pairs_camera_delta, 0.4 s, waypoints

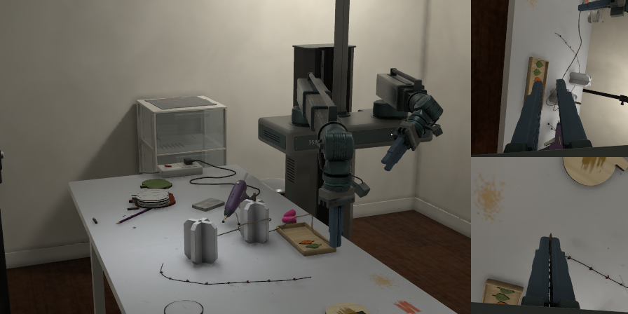R 242 205 1549, 1 97 25, -86 14 -49, 1. L 440 19 1855, -62 69 -38, -43 -70 -57, 18. Camera 1446, -1 -97 -25

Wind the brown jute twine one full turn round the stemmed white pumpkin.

R: position x=+4 y=+1 z=-8 rotation rx=-0.2 ry=+1.0 rz=+0.5 grip=-1 | L: position x=+0 y=+0 z=+0
